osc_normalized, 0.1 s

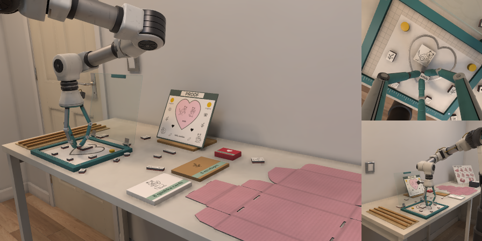R 335 -268 40, 0 0 -100, -74 -67 0, 11, tips 0 -10 199, 12 7 199, -11 6 199. Base. Camera -866 -535 394, 97 -10 -23, -11 -99 -4

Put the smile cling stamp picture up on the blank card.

[-0.001, 0.002, -0.028, 0.000, 0.000, 0.007, 1.00, 0.000, 0.000, 0.000, 0.000, 0.000, 0.000, 0.000, 0.000, 0.000, 0.000, 0.000, 0.000]
